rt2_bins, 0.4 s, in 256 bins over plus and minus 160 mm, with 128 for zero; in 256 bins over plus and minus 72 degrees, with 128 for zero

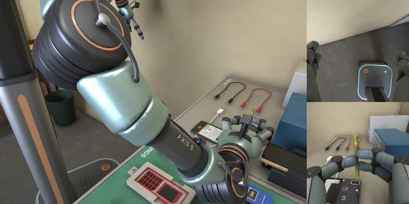R 372 -509 86, 92 38 -2, 38 -92 2, 0, tips 0 -10 130, 12 6 131, -12 6 131. L 440 241 161, 37 0 -93, 0 -100 0, 126, tips 0 75 145, 12 -74 147, -12 -74 147. Base. Camera -73 -733 398, 47 72 -51, 84 -54 0

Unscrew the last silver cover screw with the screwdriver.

0 127 126 130 128 127 78 255 128 128 128 128 128 128 128 128 128 128 128 128 128 128 128 0 128 128 128 128 128 128 128 128 128 128 128 128
